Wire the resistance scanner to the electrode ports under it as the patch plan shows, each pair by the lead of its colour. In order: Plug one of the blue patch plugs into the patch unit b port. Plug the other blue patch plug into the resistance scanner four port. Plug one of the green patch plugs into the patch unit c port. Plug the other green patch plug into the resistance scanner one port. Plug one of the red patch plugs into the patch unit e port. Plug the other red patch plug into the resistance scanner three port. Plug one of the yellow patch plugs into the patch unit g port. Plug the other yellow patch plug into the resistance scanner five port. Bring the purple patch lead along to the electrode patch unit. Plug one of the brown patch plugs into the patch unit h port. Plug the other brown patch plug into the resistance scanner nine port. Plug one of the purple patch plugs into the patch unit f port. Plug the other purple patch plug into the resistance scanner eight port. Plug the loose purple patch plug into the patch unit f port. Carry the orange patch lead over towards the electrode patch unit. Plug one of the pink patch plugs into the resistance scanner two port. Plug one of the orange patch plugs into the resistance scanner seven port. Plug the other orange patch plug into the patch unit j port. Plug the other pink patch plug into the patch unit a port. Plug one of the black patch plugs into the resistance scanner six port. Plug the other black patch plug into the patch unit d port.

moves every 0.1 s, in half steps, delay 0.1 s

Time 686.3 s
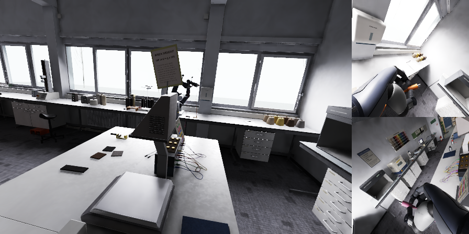C514 R558516775591538518515510402002t518534606i519557608m507544564r490543557l478541552e488568764 L612516953566538435433490427002t518466606i519443608m507455563r490457556l478458551e568569998

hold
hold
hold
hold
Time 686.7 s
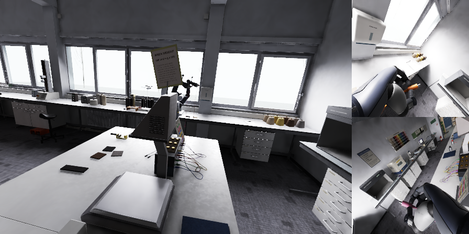C514 R558516775591538518515510402002t518534606i519557608m507544564r490543557l478541552e488568764 L612516953566538435433490427002t518466606i519443608m507455563r490457556l478458551e568569998

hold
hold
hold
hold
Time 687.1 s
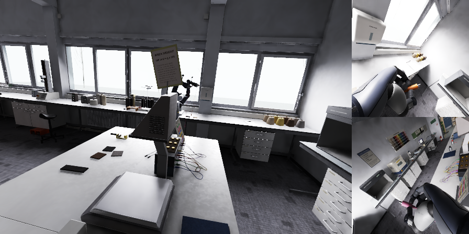C514 R558516775591538518515510402002t518534606i519557608m507544564r490543557l478541552e488568764 L612516953566538435433490427002t518466606i519443608m507455563r490457556l478458551e568569998

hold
B500500501
B500500505
B500500510
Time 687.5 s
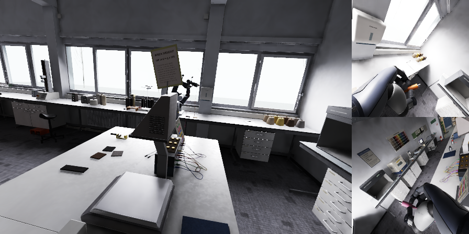C514 R558516775591538518515510402002t518534606i519557608m507544564r490543557l478541552e488568764 L612516953566538435433490427002t518466606i519443608m507455563r490457556l478458551e568569998

B500500512
B500500509
hold
hold
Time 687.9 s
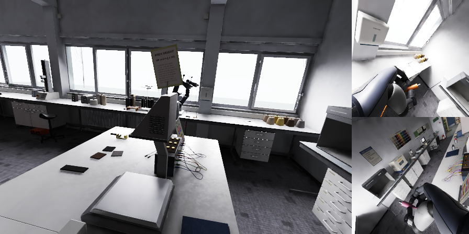C514 R561516778590538520518510402002t518534606i519557608m507544564r490543557l478541552e491568764 L611516957567538437435490425002t518466606i519443608m507455563r490457556l478458551e565569999

hold
hold
hold
hold
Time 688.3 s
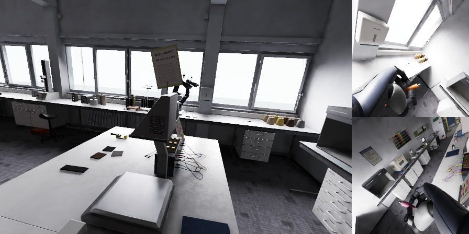C514 R561516777590538520518510402002t518534606i519557608m507544564r490543557l478541552e492568764 L611516956567538437435490425002t518466606i519443608m507455563r490457556l478458551e565569999

hold
hold
hold
hold
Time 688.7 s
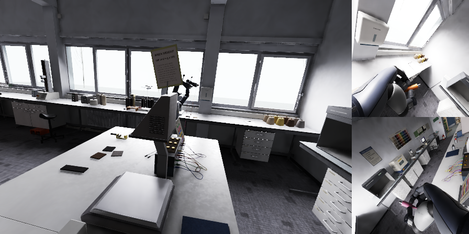C514 R561516777590538520518510402002t518534606i519557608m507544564r490543557l478541552e492568764 L611516956567538437435490425002t518466606i519443608m507455563r490457556l478458551e565569999

hold
hold
hold
hold
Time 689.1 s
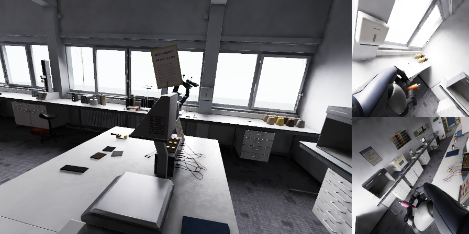C514 R561516777590538520518510402002t518534606i519557608m507544564r490543557l478541552e492568764 L611516956567538437435490425002t518466606i519443608m507455563r490457556l478458551e565569999

hold
hold
hold
Lt500496498i501505497
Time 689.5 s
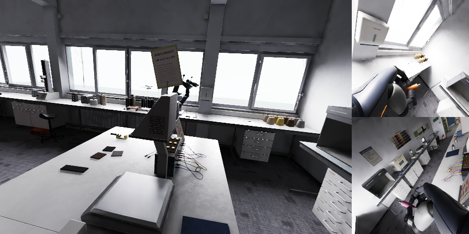C514 R561516777590538520518510402002t518534606i519557608m507544564r490543557l478541552e492568764 L611516956567538437435490425002t518466606i519443608m507455563r490457556l478458551e565569999

hold
hold
hold
hold
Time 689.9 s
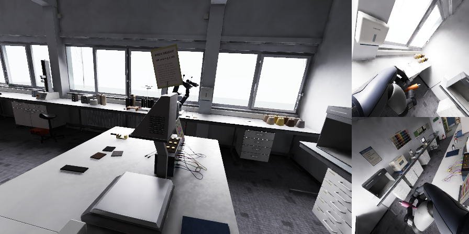C514 R561516777590538520518510402002t518534606i519557608m507544564r490543557l478541552e492568764 L611516956567538437435490425002t518466606i519444608m507455563r490457556l478458551e565569999

hold
hold
hold
hold
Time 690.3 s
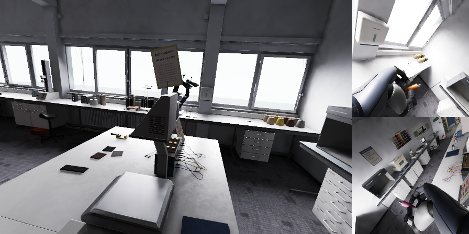C514 R561516777590538520518510402002t518534606i519557608m507544564r490543557l478541552e492568764 L611516956567538437435490425002t518466606i519444608m507455563r490457556l478458551e565569999

hold
hold
hold
hold
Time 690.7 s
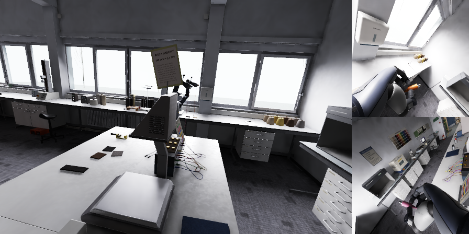C514 R561516777590538520518510402002t518534606i519557608m507544564r490543557l478541552e492568764 L611516956567538437435490425002t518466606i519444608m507455563r490457556l478458551e565569999

hold
hold
hold
E488504
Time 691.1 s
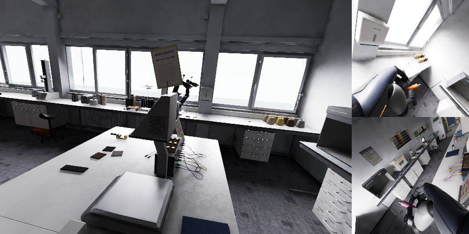C514 R561516777590538520518510402002t518534606i519557608m507544564r490543557l478541552e492568764 L611516956567538437435490425002t518466606i519444608m507455563r490457556l478458551e565569999

E465511
E434521
E403530
E376539
